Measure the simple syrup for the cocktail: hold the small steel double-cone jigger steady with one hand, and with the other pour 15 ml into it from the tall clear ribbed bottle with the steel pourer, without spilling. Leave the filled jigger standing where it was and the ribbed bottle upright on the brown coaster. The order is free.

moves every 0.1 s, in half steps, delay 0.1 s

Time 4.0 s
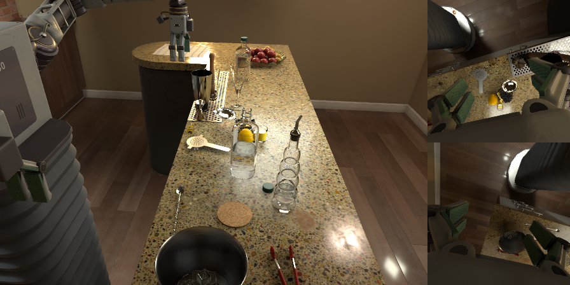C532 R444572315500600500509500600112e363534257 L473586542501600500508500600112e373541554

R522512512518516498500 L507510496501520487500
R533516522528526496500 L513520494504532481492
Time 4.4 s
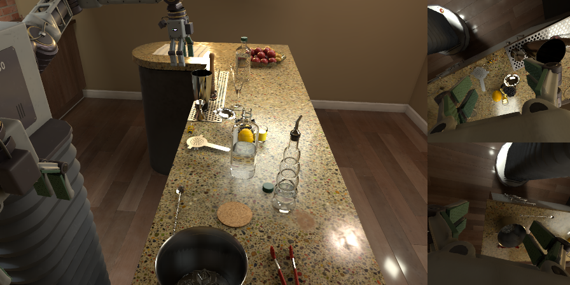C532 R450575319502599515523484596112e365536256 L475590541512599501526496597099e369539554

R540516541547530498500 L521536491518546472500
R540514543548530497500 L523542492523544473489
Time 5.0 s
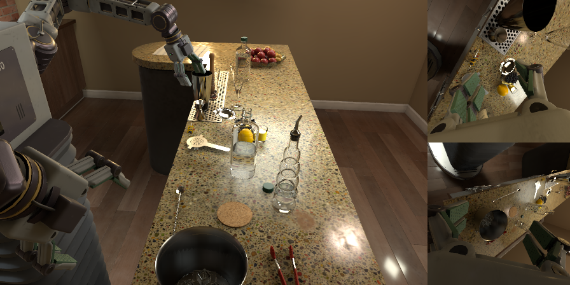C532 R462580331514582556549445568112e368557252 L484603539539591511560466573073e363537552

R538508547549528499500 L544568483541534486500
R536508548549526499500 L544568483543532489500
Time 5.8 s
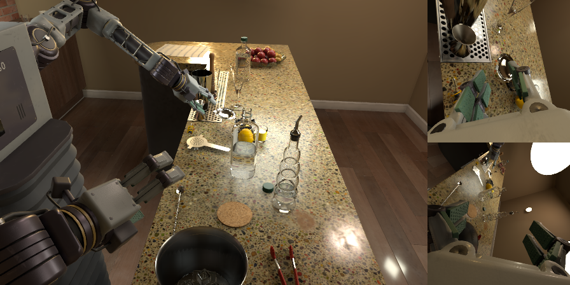C532 R482585353545524586562422489112e369595259 L496631535561568542574433500048e380549556

R547500558553526504500 L458522513551518510500
R550500558551526505500 L453518516553516511500
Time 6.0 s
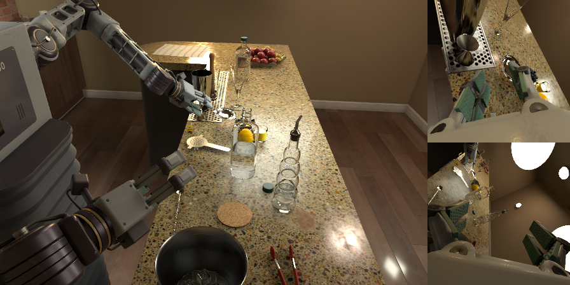C532 R487585359553508584561427469112e370603263 L492634537562560550575437482048e381550556

R554502561550524508500 L453516519552514514500
R556504564550524511500 L455516522551510517500
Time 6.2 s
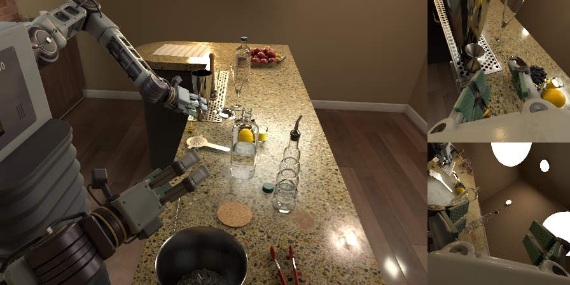C532 R494586366560495580559436451112e374611268 L487636538563552557576446466048e382551556

R546504561543520511500 L465514520544508517500
R532502546530514509500 L476510515532504513500
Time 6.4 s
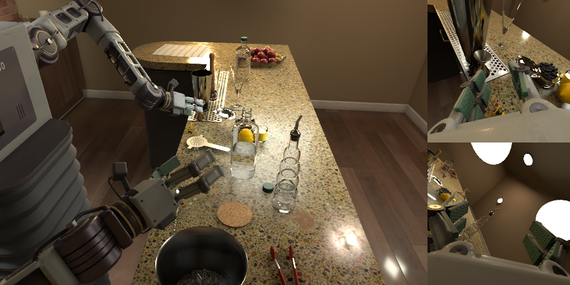C532 R500587373567484572557449436112e379617273 L483638541562545564578458454048e383552556

R522502531522508508500 L484504513523502509500
R520504520517508508500 L487504509520500509500
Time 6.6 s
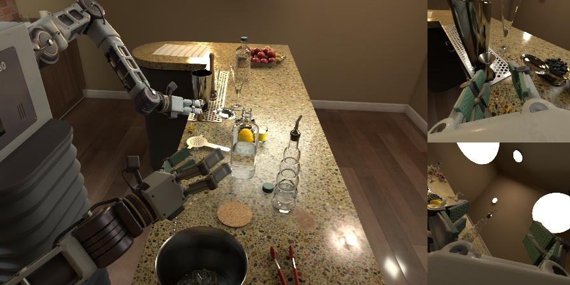C532 R503587377571479568555457429112e386615273 L481639543561541568579466449048e384554556

R520506523518508510500 L487502509520500509500
R526508529518512510500 L489506512521502510500
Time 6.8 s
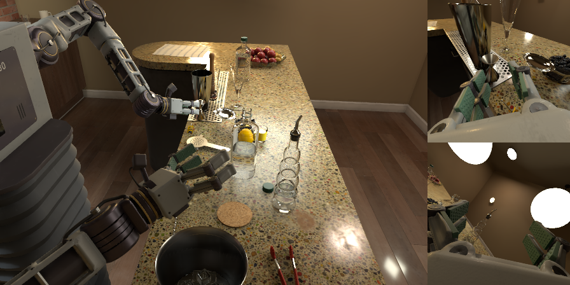C532 R506588380573477564554464424112e391613273 L480640544560538570580472446048e385556556

R538518547524516518500 L491512520529502515500
R547528562528520525500 L496516527534500519500
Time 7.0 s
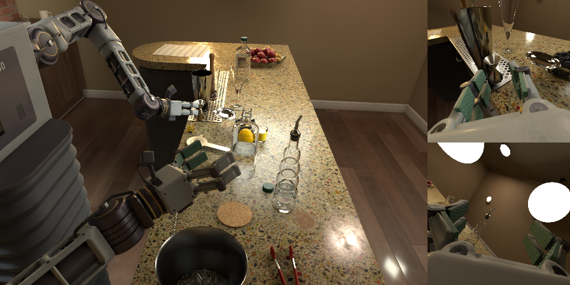C532 R509590384577475558552472419112e396612274 L479641545559534573580481444048e385557556

R549544573526524533500 L501514523527500516500
R545556573523526540500 L503508515519500511500
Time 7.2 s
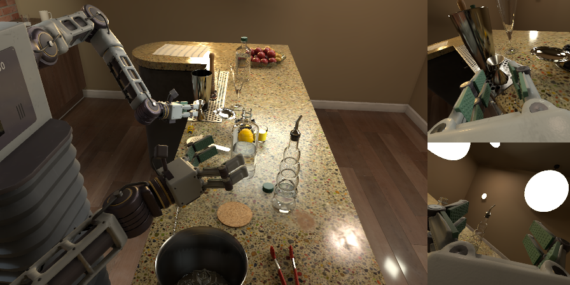C532 R515594391584477550548487413112e404615281 L479643549557529577581493442048e387561556

R537566569518528543500 L500502507510500505500
R530574564513530542500 L497496499
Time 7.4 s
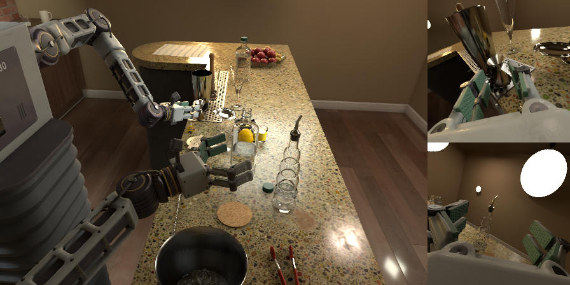C532 R521600399591486539540501408112e411619290 L480644550556527578581500442048e388564556

R525580560507532541500
R523584557502532537500
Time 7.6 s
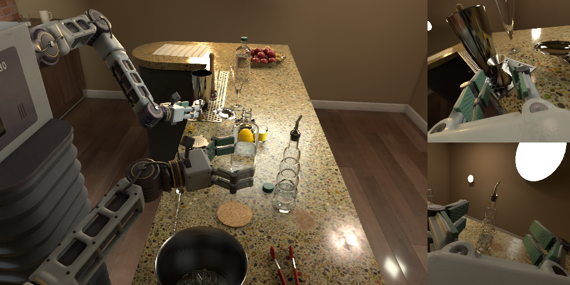C532 R524609406596498529529510405112e417622300 L479644550556526579581500442048e388565556

R523586554499530527500
R525584550493528519500
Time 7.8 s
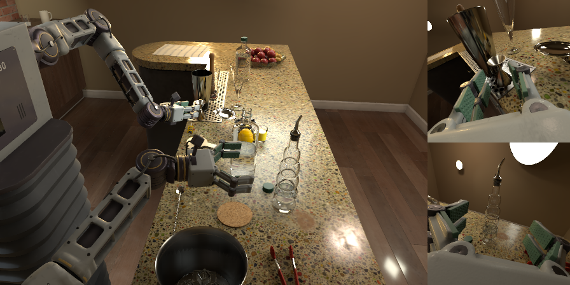C532 R527618412598510517516513402112e420626312 L479644550556526579582500442048e388565556

R527576542488524508500
R527558530485518495500
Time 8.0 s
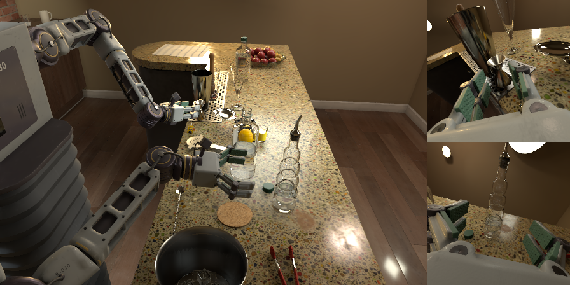C532 R530627418598516507506510401112e422628324 L479644550556526579582500442048e388565556

R519540519485512488500 L498496497
R513520508488508489500
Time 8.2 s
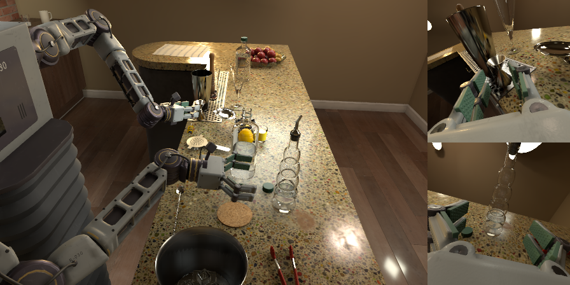C532 R533634421599513500500504400112e424629332 L479644550556526579582500442048e388565556

R506506501493504493500
hold
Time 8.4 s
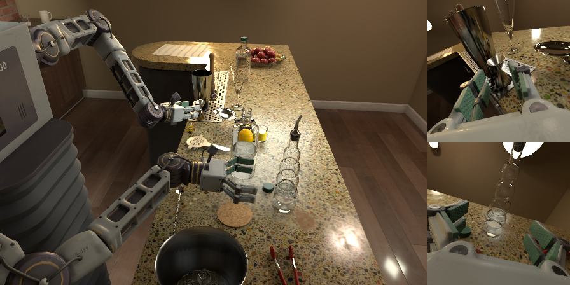C532 R534636421599510498498501400112e424628336 L479644550556526579582500442048e388565556

hold
hold
R499498498
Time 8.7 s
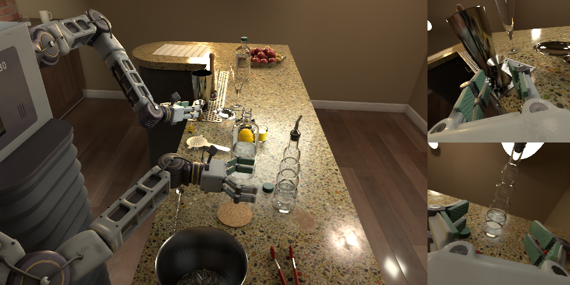C532 R534636422600509497497500400112e425628337 L479644550556526579581500442048e388565556

L496494498
L496492498
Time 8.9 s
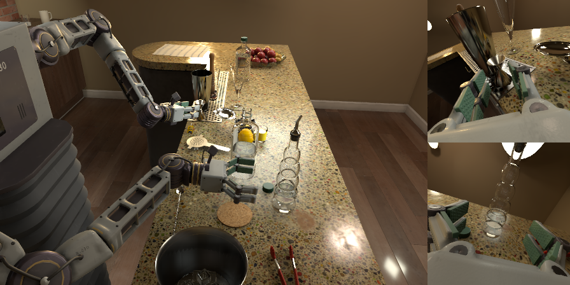C532 R534636422600509497497500400112e425628337 L479644550556526579581500442048e388565556

hold
hold
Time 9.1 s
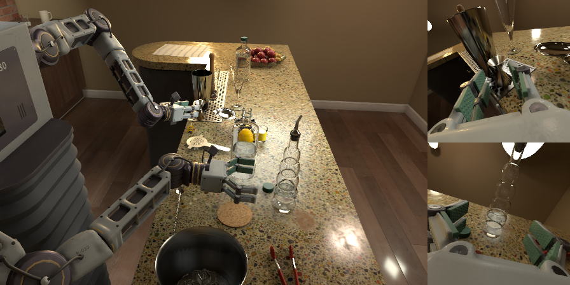C532 R535636422600509497497500400112e425628337 L479644550556526579581500442048e388564556

hold
R506498498 L506502506
R518502498 L513506516
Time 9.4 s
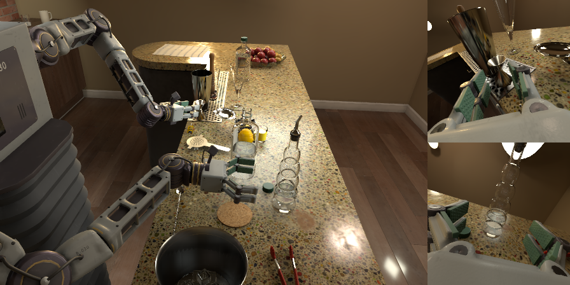C532 R534636422600509497497500400112e425628337 L479644550556526579581500442048e388564556

R538504497 L523512528
R556508497500498500492 L528514536
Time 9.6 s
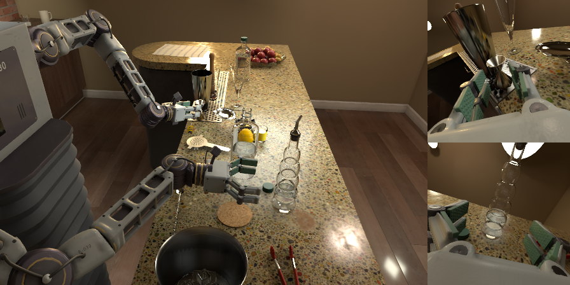C532 R537636422600509497497500400112e425628338 L481645552556526579582500442048e388565556

R564508499 L526512536
R563506498500498500481 L520508530
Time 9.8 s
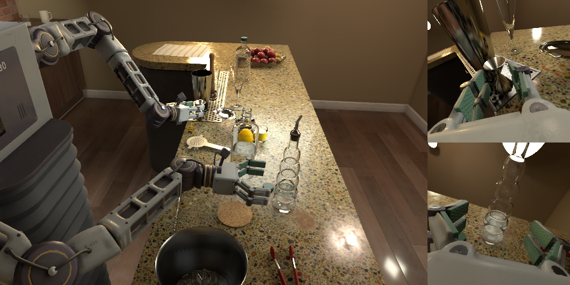C532 R545638421600509498498500400109e427626340 L485647557556526579582500442048e389567556

R554502499 L514504522
R546500497500500500493 L509500518
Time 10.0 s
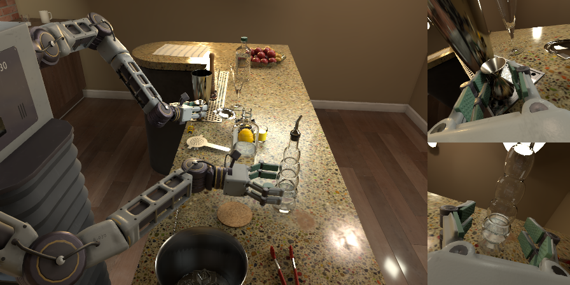C532 R552639421600509498498500400093e430623343 L487648560556526579582500442048e389568556

R532498498 L504498507
R522498498
